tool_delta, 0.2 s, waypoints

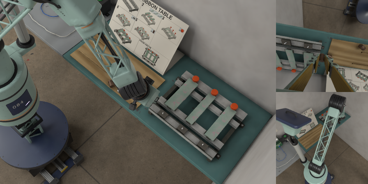R 123 1222 706, 30 87 39, -78 -1 63, 24. Base. Camera 1349, 4 86 51, 100 -5 0

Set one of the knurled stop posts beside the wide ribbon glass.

R513459495506480508488 B500500500
